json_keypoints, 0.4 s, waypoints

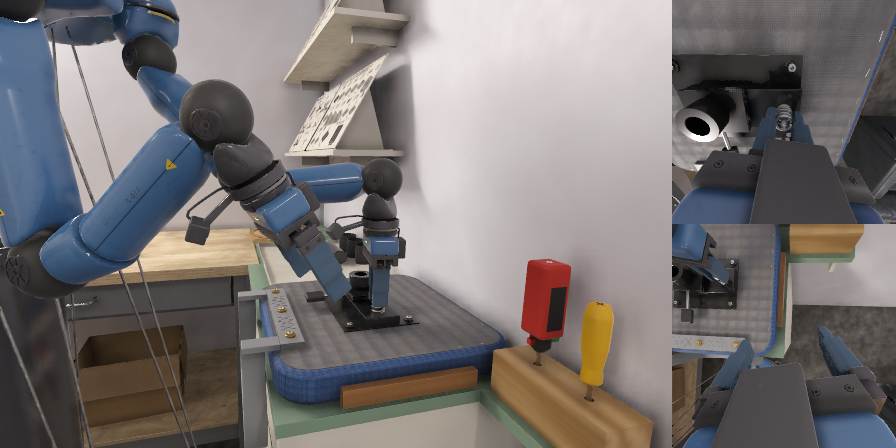R 483 -265 220, 47 23 -85, 44 -90 0, 94. L 593 -49 108, 0 0 -100, 7 -100 0, 24. Base. Camera 491 -733 368, 3 98 -17, 100 -3 1
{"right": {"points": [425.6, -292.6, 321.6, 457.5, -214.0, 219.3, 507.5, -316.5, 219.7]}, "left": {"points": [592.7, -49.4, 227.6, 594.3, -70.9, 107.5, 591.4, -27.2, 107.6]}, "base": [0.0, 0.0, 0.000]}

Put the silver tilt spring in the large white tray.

{"right": {"points": [425.5, -292.5, 321.7, 457.4, -214.0, 219.4, 507.3, -316.5, 219.8]}, "left": {"points": [587.3, -39.3, 295.3, 592.7, -51.4, 175.6, 591.3, -31.5, 175.2]}, "base": [-0.1, 0.1, 0.000]}
